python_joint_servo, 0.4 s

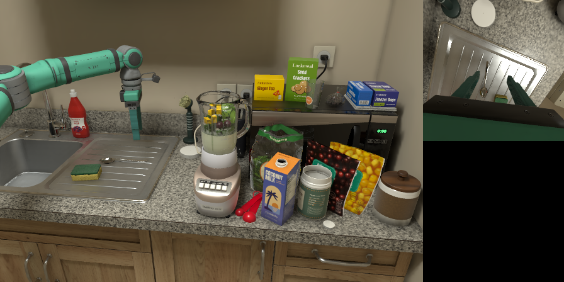R joints -24 98 91 64 -98 -92 37, 789 -74 140, 0 0 -100, -97 -23 0, 80. Camera -260 -495 618, 90 12 -43, 13 -99 -1
arm.servo_j([-0.427, 1.715, 1.593, 1.120, -1.712, -1.614, 0.640])
arm.gripper.move(0.080)

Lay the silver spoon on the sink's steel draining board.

finish()
